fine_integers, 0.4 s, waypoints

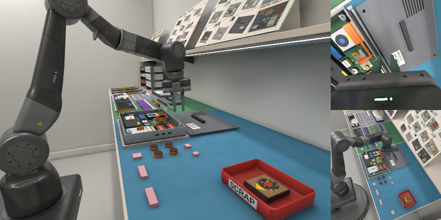R 579 105 76, 9 0 -100, 93 -35 8, 23. Base. Camera 321 -582 256, 27 93 -24, 96 -29 -3
57894,10482,7617,25404,17531,1116,2311,0,0,0

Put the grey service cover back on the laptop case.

65006,11790,7076,21274,21578,1637,2311,-9,4,0
